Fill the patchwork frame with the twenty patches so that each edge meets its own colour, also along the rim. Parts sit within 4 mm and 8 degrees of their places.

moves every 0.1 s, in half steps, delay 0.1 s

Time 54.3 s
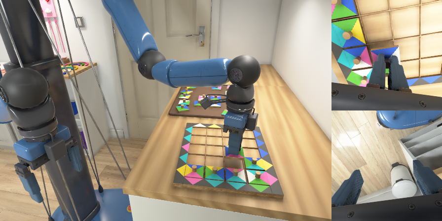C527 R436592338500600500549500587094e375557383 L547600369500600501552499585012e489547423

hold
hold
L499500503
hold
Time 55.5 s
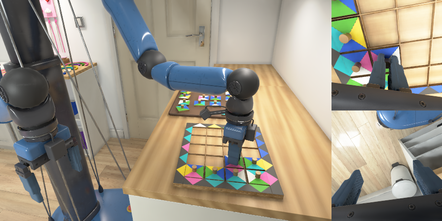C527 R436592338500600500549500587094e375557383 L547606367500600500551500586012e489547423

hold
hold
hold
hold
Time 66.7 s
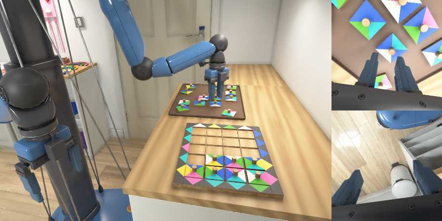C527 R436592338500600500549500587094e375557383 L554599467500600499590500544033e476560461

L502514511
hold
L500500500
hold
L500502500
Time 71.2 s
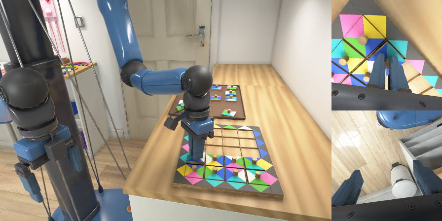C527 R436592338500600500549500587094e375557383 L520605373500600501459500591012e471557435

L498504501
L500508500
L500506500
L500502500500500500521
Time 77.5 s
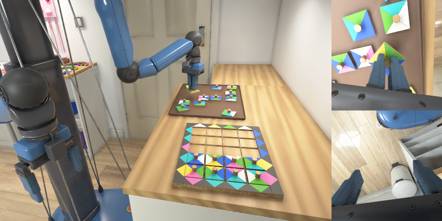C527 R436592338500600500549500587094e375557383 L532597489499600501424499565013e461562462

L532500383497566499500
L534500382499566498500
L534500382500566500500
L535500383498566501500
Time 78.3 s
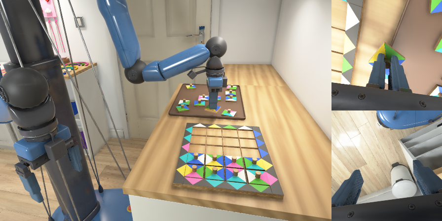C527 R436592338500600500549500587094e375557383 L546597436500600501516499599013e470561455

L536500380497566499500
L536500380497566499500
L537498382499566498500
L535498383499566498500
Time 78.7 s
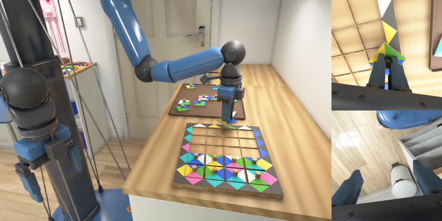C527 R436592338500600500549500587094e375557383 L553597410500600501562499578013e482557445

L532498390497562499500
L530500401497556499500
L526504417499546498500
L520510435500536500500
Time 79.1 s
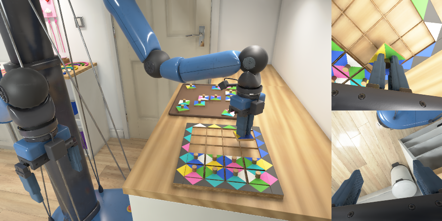C527 R436592338500600500549500587094e375557383 L560598386500600500590499543013e493549432

L514522458500522500500
L508532479499512498500
L504522491497506499500
L502506499
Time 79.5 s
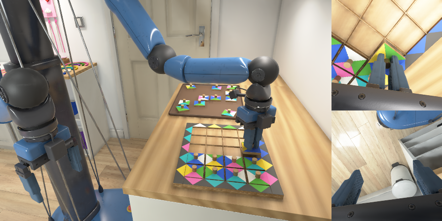C527 R436592338500600500549500587094e375557383 L562603378500600501596499528013e498543425

hold
hold
L500506500
L500512500500498500500
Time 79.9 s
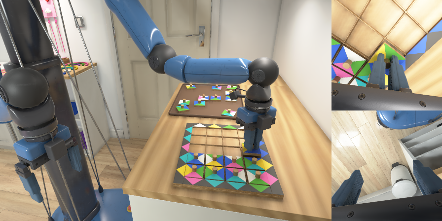C527 R436592338500600500549500587094e375557383 L562603378500600500596500528013e498543425

L503510501
L503504501
L502504499
L500506500
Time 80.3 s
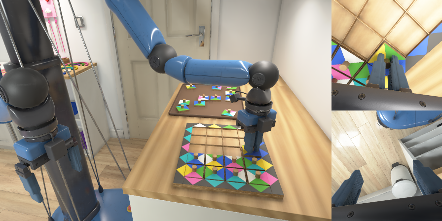C527 R436592338500600500549500587094e375557383 L563605378500600500596500529013e498543425

L500506500
L500504500500500500521
hold
hold
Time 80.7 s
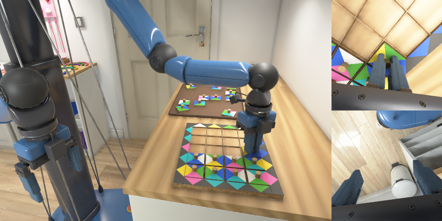C527 R436592338500600500549500587094e375557383 L563606378500600500596500529013e498543425

hold
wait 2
L500498500
L500484500
L499468503
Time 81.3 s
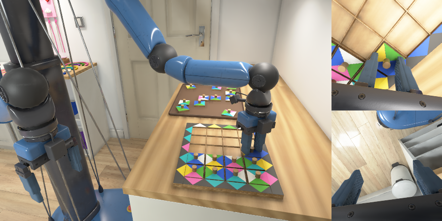C527 R436592338500600500549500587094e375557383 L563606378500600500596500529034e498543425

L498464511
L494470525500502500500
L489480547
L486488568500504500500
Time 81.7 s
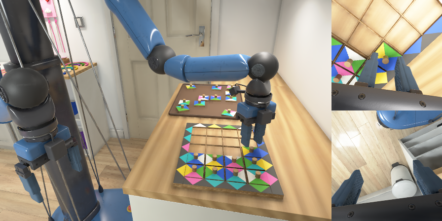C527 R436592338500600500549500587094e375557383 L562599381500600500596500528034e497544427

L484496591
L479498605500504500500
L477500617502506499500
L474500620503506501500
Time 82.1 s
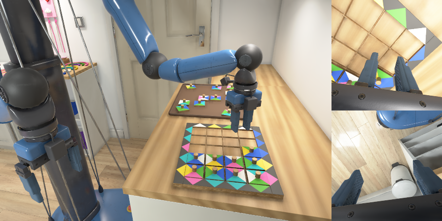C527 R436592338500600500549500587094e375557383 L559598400501600499597500526034e489552438

L475500622501506502500
L477502621500506500500
L477502621500506500500
L475500622503506501500
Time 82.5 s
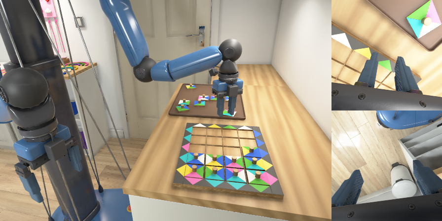C527 R436592338500600500549500587094e375557383 L553598427501600499598499521034e479558451

L475500622503506501500
L475500622500506500500
L476500624500506500500
L478500623503506501500
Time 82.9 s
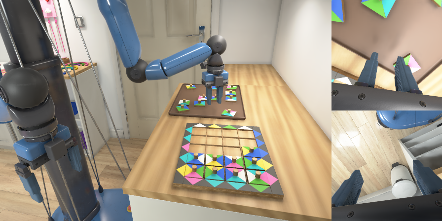C527 R436592338500600500549500587094e375557383 L548598454501600499599499517034e471561458

L478502623503506501500
L478500623503506501500
L476500624503506501500
L476500624502506499500
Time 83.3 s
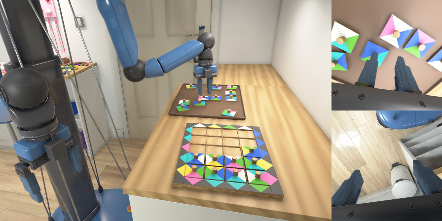C527 R436592338500600500549500587094e375557383 L542598481501600499599500512034e468561463

L479500624502506499500
L478500623501506502500
L478500615501506502500
L482500606502506499500
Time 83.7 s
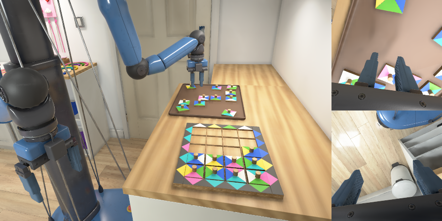C527 R436592338500600500549500587094e375557383 L538598505501600499600499508034e470560470

L486504590
L489508569503502501500
L493516545
L497520525503502501500
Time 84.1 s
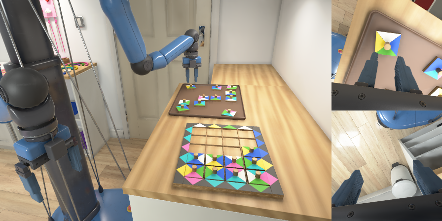C527 R436592338500600500549500587094e375557383 L533599527501600499600499504034e474558477

L499514510
L499504503500500500500
hold
hold
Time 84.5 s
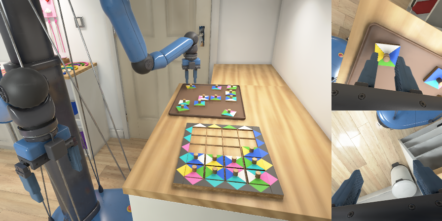C527 R436592338500600500549500587094e375557383 L533602531500600500600500503034e474558479

L502516499
L502530499
L499526498
L499516498500500500473
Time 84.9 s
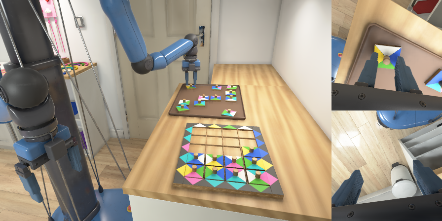C527 R436592338500600500549500587094e375557383 L533605531500600500600500503034e474558478

L500508500
hold
hold
hold
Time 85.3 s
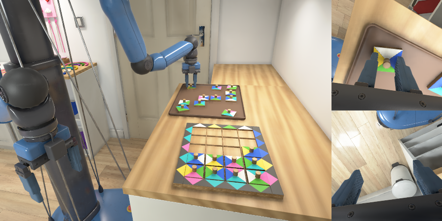C527 R436592338500600500549500587094e375557383 L533607531500600500600500503028e473558478

hold
L500498500
L500480500
L502462499
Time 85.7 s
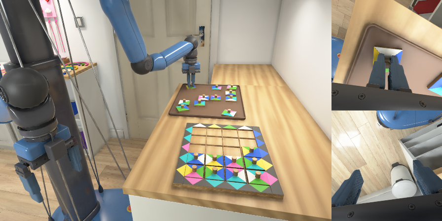C527 R436592338500600500549500587094e375557383 L533607531500600500600500503012e473558478

L502458489500494500500
L503464475500486500500
L504474455500476500500
L508484434500464500500
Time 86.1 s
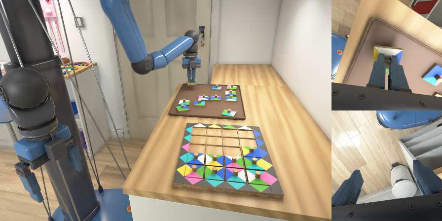C527 R436592338500600500549500587094e375557383 L533599528500600500600500509012e474558477

L510494411500452500500
L510498396500444500500
L512500388498440501500
L513500383497436499500
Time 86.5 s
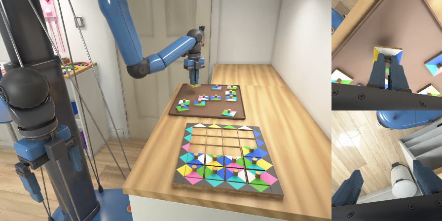C527 R436592338500600500549500587094e375557383 L535597509500600501591499542012e469561469

L512500381499434498500
L512500381499434498500
L514500380498434501500
L514500380498434501500
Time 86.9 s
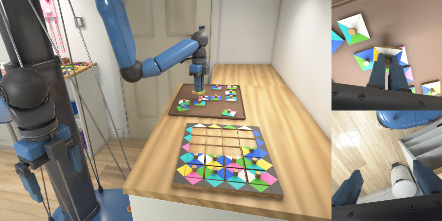C527 R436592338500600500549500587094e375557383 L538597483501600501559498580012e464562462

L514502380497434499500
L514502380497434499500
L514500380497434499500
L514498380498434501500
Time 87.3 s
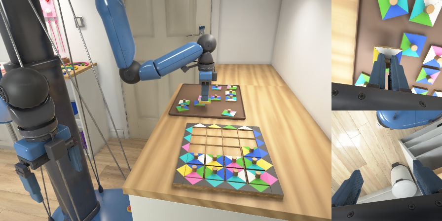C527 R436592338500600500549500587094e375557383 L540597460500600501519499598012e465562459

L516500379500434500500
L516500379499436498500
L516498379497436499500
L516498379497434499500
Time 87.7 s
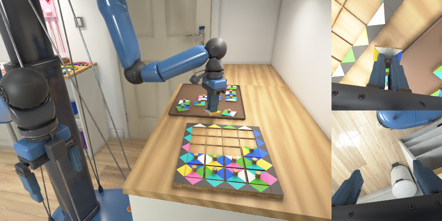C527 R436592338500600500549500587094e375557383 L544597430500600502464498593012e471561453

L515500382500434500500
L515500382500434500500
L516498386497438499500
L513498397497444499500
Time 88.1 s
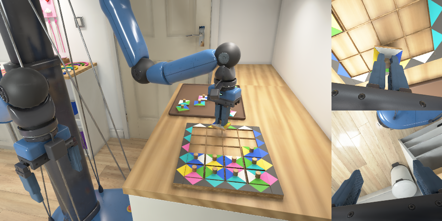C527 R436592338500600500549500587094e375557383 L547597403499600502423498564012e480557442

L510504415499454498500
L509510433499464498500
L508524457497476499500
L504532476498488501500
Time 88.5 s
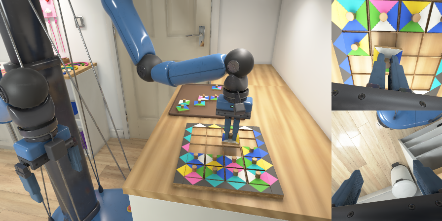C527 R436592338500600500549500587094e375557383 L549599384500600501405499532012e487552432

L502522492500494500500
L502506499
hold
hold
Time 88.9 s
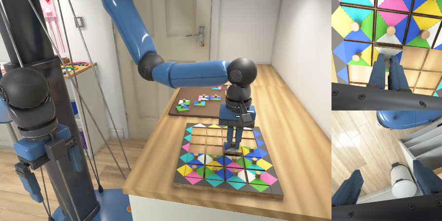C527 R436592338500600500549500587094e375557383 L549603381499600500403499526012e488551430

L500504500
L500510500
L500512500
L500512500
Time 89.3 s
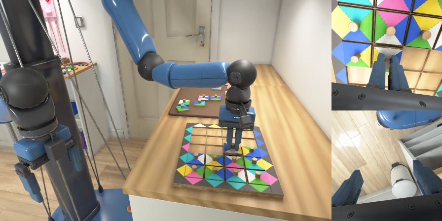C527 R436592338500600500549500587094e375557383 L549605381499600501404499526012e488551430

L500508500
L500504500500500500521
hold
hold
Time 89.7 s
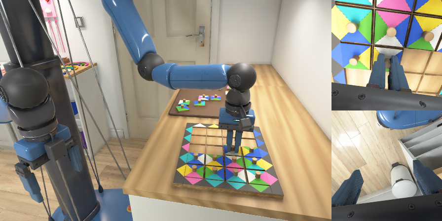C527 R436592338500600500549500587094e375557383 L549606381499600501404499526012e488551430

hold
hold
hold
L500498500
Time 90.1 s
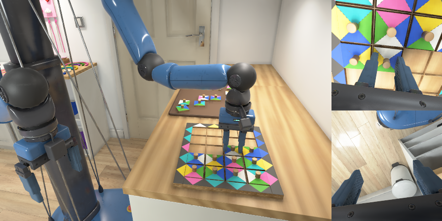C527 R436592338500600500549500587094e375557383 L549606381499600500404499526033e488551430

L500484500
L499468503
L495464510500506500500
L489470524500514500500
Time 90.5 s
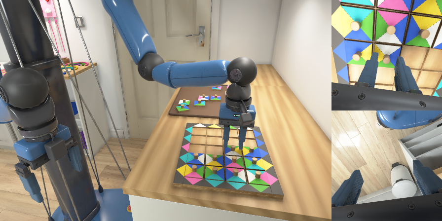C527 R436592338500600500549500587094e375557383 L549602381500600500404499527033e488551430

L479480546500526500500
L473488566500538500500
L466496588500552500500
L458500602500562500500
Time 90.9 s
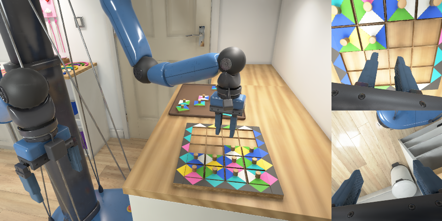C527 R436592338500600500549500587094e375557383 L544598393500600500413500549033e482555437

L455500612501566502500
L452500615501568502500
L453502617500570500500
L452502618502570499500
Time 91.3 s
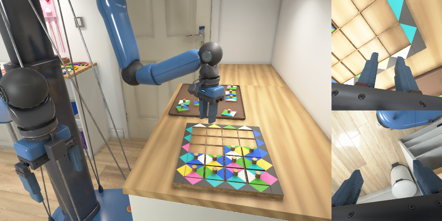C527 R436592338500600500549500587094e375557383 L534598418500600500449500586033e468561451

L452500618503570501500
L452500615503570501500
L456502610500566500500
L460502601500560500500
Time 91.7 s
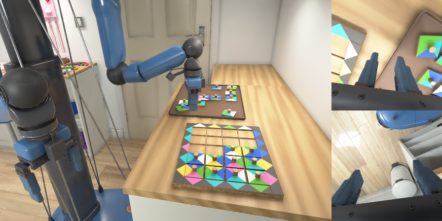C527 R436592338500600500549500587094e375557383 L524598444500600500500500600033e451563459

L467504582503548501500
L476508563503538501500
L486518542503526501500
L492524524502514499500
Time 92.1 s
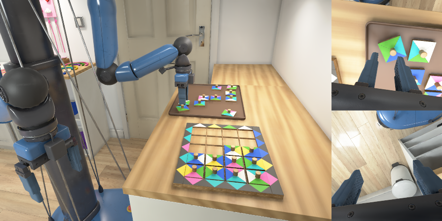C527 R436592338500600500549500587094e375557383 L517599460500600500534500594033e441562459

L496516512
hold
hold
hold
L500516500
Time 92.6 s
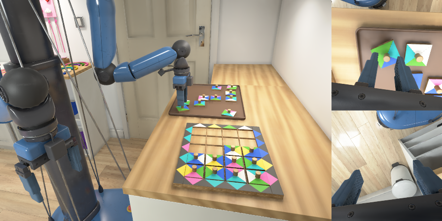C527 R436592338500600500549500587094e375557383 L516602462501600500537500593033e438562458

L500530500
L500526500
L500516500500500500474
L500508500
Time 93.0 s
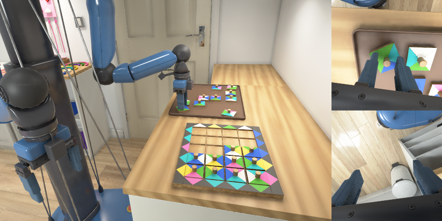C527 R436592338500600500549500587094e375557383 L516606462500600500537500593033e437562458

hold
hold
hold
hold
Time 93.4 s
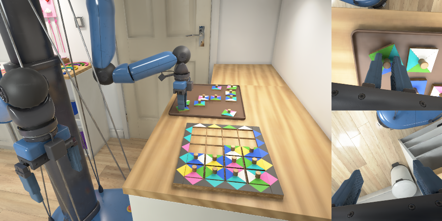C527 R436592338500600500549500587094e375557383 L516607462500600500537500593020e437562458

L500498500
L500480500
L501462497
L502458489500502500500
